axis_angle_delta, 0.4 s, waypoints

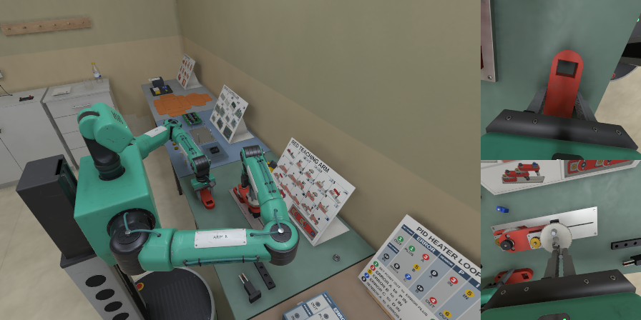R 535 -54 955, -1 -1 -100, 0 -100 1, 9. L 383 179 816, 0 0 -100, -100 -3 0, 54. Base. Camera 183 -775 1713, 32 75 -58, 91 -42 -4

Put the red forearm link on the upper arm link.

right position: 0.3 0.8 -0.8; rotation: 0.82 -0.57 0.05 0.3; gripper: 0.0
left position: 0.0 0.0 0.0; gripper: 4.5
base: 0.0 0.0 0.0
